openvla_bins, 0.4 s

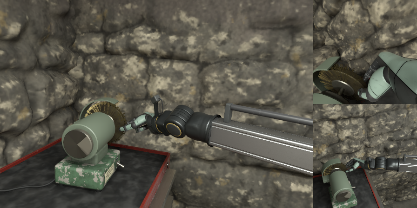R -108 78 806, -92 32 22, 16 -20 97, 9, tips 15 29 124, 15 61 126, 7 45 63, -10 43 55. Camera 1344, 7 -97 -21

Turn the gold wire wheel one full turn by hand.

117 145 134 132 124 142 0 128 128 128 128 128 128 128 128 128 128 128 128
